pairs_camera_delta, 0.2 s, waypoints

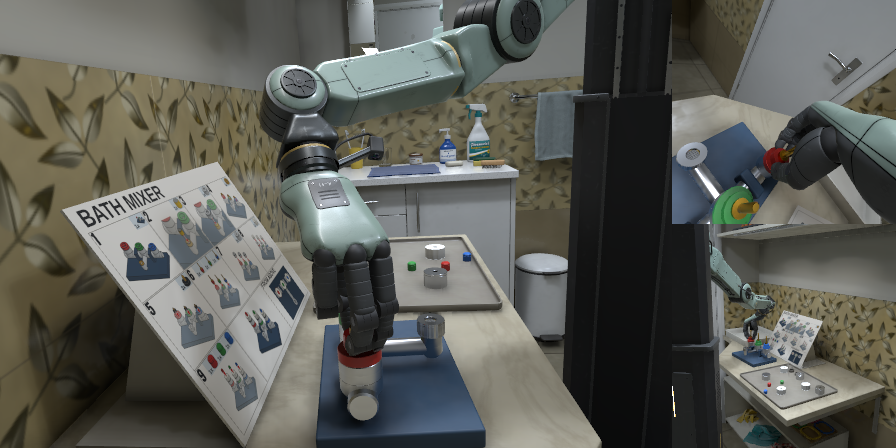R 22 108 488, 7 97 23, 32 20 -93, 22, tips 20 35 148, 31 76 150, 7 76 149, -13 49 72. Base. Camera 337, -7 -97 -23

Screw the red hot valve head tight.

position x=+1 y=-1 z=+0 rotation rx=+0.1 ry=+1.0 rz=+0.2 grip=-14 thumb thumb_x=+2 thumb_y=+26 thumb_z=-9 index index_x=-2 index_y=-13 index_z=-4 middle middle_x=+0 middle_y=-12 middle_z=-5 ring ring_x=+0 ring_y=+1 ring_z=-3 | base forward=+0 left=+0 turn_left=+0.0
